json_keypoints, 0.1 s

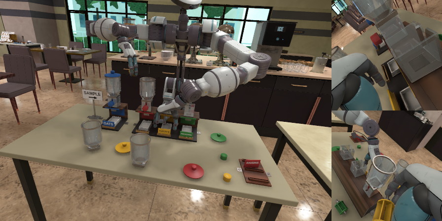R 476 -256 1074, -10 8 -99, 86 51 -5, 73, tips 22 10 153, 30 108 154, 6 98 154. L 677 -4 834, 0 -1 -100, -1 100 -1, 59, tips 21 -4 153, 21 -112 155, 9 -55 92. Base. Camera 1546 116 1316, -91 -13 -41, -16 98 6
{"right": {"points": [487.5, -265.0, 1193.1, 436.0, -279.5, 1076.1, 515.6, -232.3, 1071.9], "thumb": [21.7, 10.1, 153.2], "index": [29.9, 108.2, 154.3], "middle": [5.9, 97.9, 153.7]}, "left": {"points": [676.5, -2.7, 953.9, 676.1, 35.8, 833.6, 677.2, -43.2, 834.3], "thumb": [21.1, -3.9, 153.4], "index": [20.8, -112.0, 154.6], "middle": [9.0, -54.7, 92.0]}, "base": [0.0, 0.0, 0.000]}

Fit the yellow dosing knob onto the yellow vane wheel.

{"right": {"points": [505.3, -220.7, 1227.7, 460.1, -229.9, 1110.3, 530.3, -197.0, 1106.4], "thumb": [23.5, 28.0, 152.1], "index": [29.2, 91.6, 153.9], "middle": [5.9, 97.8, 153.7]}, "left": {"points": [692.0, 21.0, 967.1, 696.3, 65.7, 848.9, 703.1, -13.7, 846.0], "thumb": [21.1, -3.8, 153.4], "index": [20.8, -112.2, 154.6], "middle": [9.0, -54.8, 92.1]}, "base": [-0.1, 0.1, 0.000]}
